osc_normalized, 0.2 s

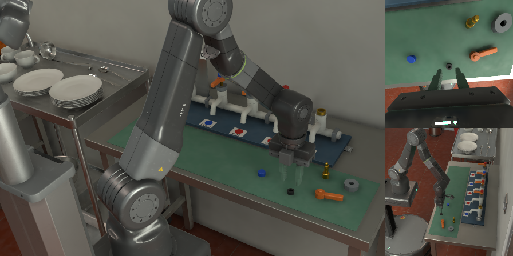R 446 -211 53, 0 0 -100, -1 -100 0, 32. Base. Camera -482 -611 894, 66 51 -55, 56 -82 -9

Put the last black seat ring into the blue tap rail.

[-0.001, 0.000, -0.017, 0.004, -0.002, 0.013, 0.41, 0.000, 0.000, 0.000]
